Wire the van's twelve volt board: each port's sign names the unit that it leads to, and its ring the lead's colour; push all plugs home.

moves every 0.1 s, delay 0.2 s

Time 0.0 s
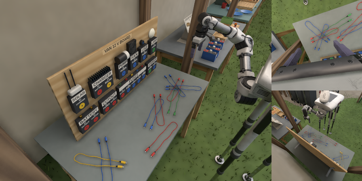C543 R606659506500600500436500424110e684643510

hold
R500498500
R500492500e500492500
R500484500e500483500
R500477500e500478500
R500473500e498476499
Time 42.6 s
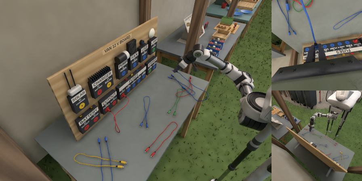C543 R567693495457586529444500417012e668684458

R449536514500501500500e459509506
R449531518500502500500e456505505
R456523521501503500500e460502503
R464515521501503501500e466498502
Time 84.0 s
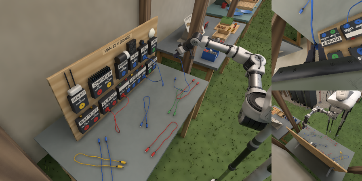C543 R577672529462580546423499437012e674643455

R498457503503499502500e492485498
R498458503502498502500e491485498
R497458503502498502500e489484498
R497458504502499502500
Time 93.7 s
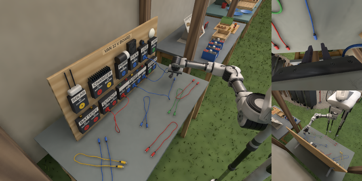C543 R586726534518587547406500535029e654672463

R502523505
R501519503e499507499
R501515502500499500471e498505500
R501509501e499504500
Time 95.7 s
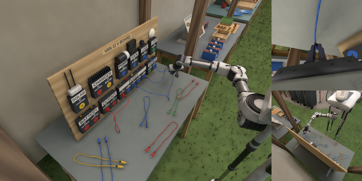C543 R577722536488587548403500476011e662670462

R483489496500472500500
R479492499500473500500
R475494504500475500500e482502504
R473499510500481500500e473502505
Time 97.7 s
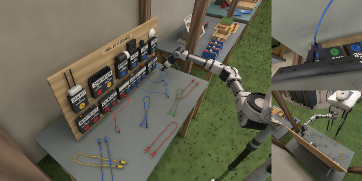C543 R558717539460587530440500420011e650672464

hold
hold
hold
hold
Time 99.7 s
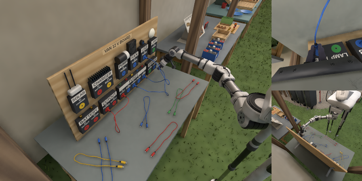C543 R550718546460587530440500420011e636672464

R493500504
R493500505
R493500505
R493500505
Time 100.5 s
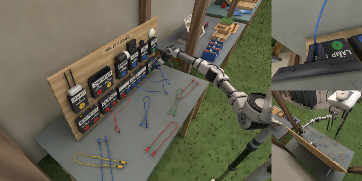C543 R545718549461587529440500420011e625671463

hold
hold
R497501503501500501500
R499500501500500500518
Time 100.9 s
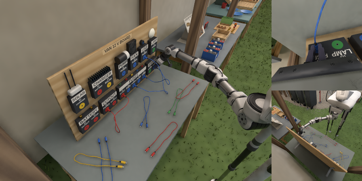C543 R545717549462588529440500420011e624671463

R500500501
hold
hold
hold
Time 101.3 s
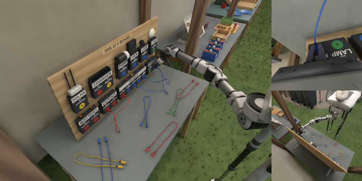C543 R545718549462588528440499420011e624671463

hold
R502498499
R509489493e521493504
R518479487e537488506
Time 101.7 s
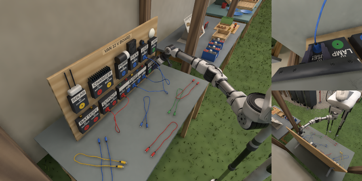C543 R545717550462588528440500420029e625671463

R526470482
R528469477499499500500
R529476465499494500500
R529486453500489500500e559497495
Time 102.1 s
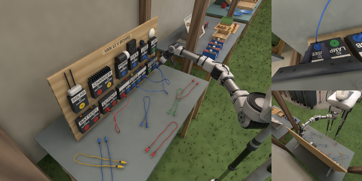C543 R553708543462588529440500420029e643666464

R528496444500485500500e557502492
R526503439499483500500e554509488
R525506437499482500500e548513486
R523506436499481500500e543511485
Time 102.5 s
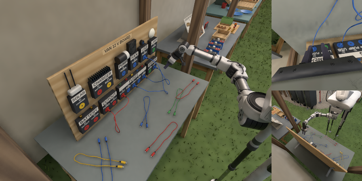C543 R564703523457588523454500411029e667667461

R518507434499479500500
R512507433499476500500
R501508433499473500500e515513492
R492509435499471500500e502511498
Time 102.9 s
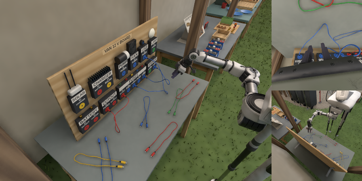C543 R572705495452587510481500402029e683673454

R482510438499469500500e487513505
R475510443499469500500e477511510
R469510448499469500500e466508514
R466509452499470500500e458508515
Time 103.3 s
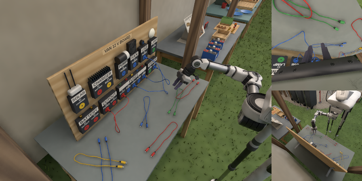C543 R567709468453587489523500403029e679677455

R462509455499470500500e450506515
R459509458500470501500e443504513
R457509460500470501500e439504510
R457509461499470501500e434505505
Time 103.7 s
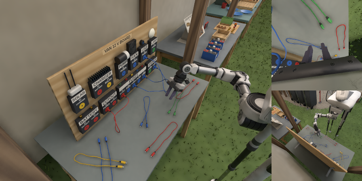C543 R552713448462587468563499423029e659680462

R457509461499471500500e432504500
R458509461500471500500e431502495
R460511464500471501500e433501490
R465513469500473501500e439501486
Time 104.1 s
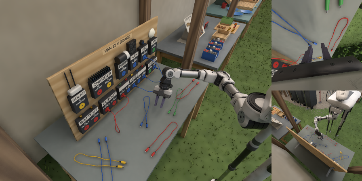C543 R533717431480587454591499458029e630681463

R476516478500478501500e457503487
R488519488500483501500
R495514496500490500500
R498506499500496500500
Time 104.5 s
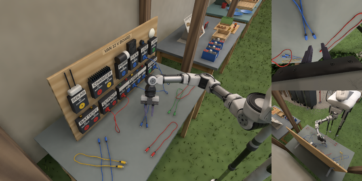C543 R520723420497587450600500494029e610683458

R499501500
hold
R500500500
hold
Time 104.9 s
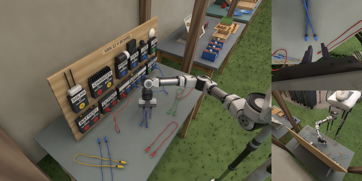C543 R519726419500587450600500500029e608683457

hold
R500511495
R499522491
R499526490
R499524493e498510497
R499520495e500507498
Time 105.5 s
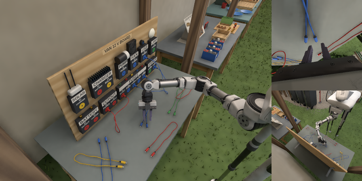C543 R519732417500586450600500500029e608688456

R500515498500500500471e501505499
R500509499
hold
hold
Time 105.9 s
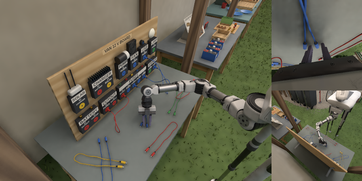C543 R519740415500586450600500500029e608690455

hold
hold
hold
hold
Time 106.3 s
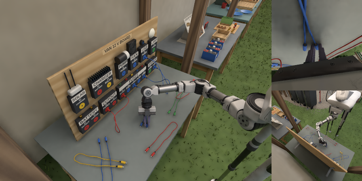C543 R519740415500586450600500500011e608690455

R500497500
R500486500500503500500
R501472502500506500500
R506457509500511500500e515481510
R512448517500516500500e526476514
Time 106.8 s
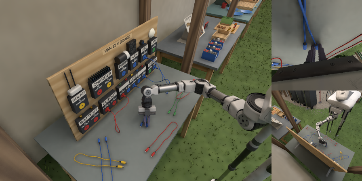C543 R519736415499586450600500497011e609688456

R517445524500520500500e534474515
R520446528500521500500e537477513
R521446531500522500500e539474511
R522447531499522500500e537475508
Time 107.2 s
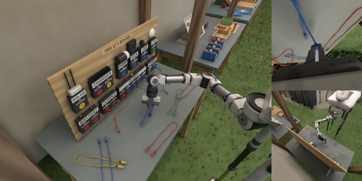C543 R524714423486587452596500472011e623678462

R522447531499522500500e535473506
R522447531500523500500e535472503
R522447531500523499500e532468500
R522446531500522499500e529469498
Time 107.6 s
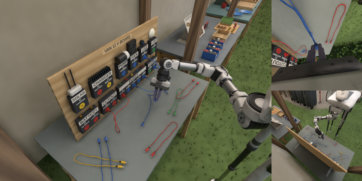C543 R534691436471586459582500442011e639666464

R521446532500522500500e528469495
R521445532500522500500e527466493
R523447532500522500500e525467491
R522447532500523500500e521468490
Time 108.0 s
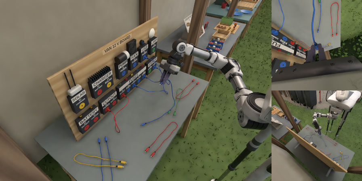C543 R544668450459586471558500418011e651652462

R522448532500523500500e518468488
R522449531500521500500e514467487
R520454528501519500500e511470487
R517460524501517500500e507474488
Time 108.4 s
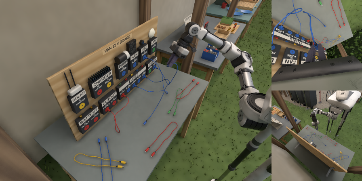C543 R554645464452586486527499404011e659638457

R513467522500517500500e504477489
R509475520500517500500e500486493
R498499511500514500500e497503502
R486523502500511500500
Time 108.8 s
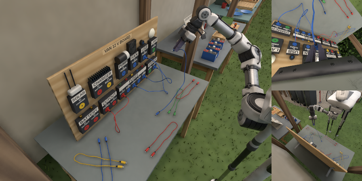C543 R561628474450586499501499400011e661629453

R479537496500508500500
R477542493500506500500
R474547490501506500500e495513506
R470553489500508500500e493512506
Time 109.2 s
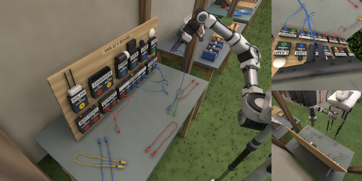C543 R555638475450587507486499401011e659635456

R469556489500508500500e489513507
R469557489500508500500e486513507
R469557489500508500500e481513507
R469556489500508500500e477514507
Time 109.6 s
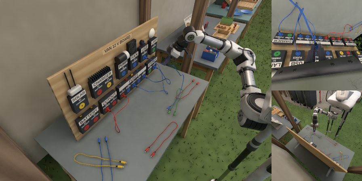C543 R542661470452587512475500403011e654640459

R468556489500508501500e474514506
R469557489500508501500e471515505
R469556489500508500500e467516504
R468555490500508500500e464519503
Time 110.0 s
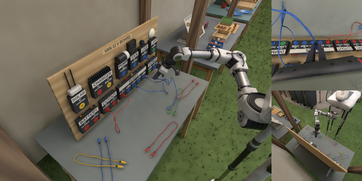C543 R528686466453587518464500407011e643646461

R466553494501510500500e460521501
R465548500501511500500e457521498
R466534508500512500500e459516495
R471520515500511501500e467511494
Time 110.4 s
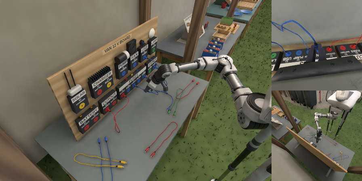C543 R514709462456587524452500413011e626655462

R482509513500508501500
R492503507500504500500
R497500503
hold
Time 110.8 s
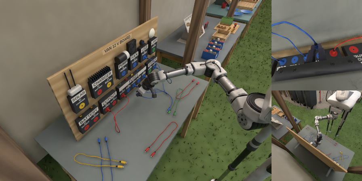C543 R504718467460587530440499420011e616658460

hold
hold
hold
hold
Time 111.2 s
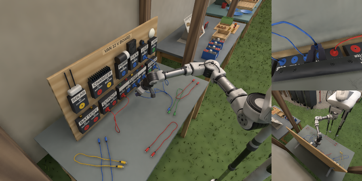C543 R503718467460587530440500420011e616658460

hold
hold
hold
R493499505
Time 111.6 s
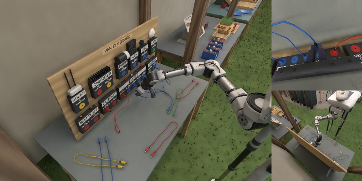C543 R503718467460587530440500420011e616658460

R486499510
R483499511
R484499512
R487499510
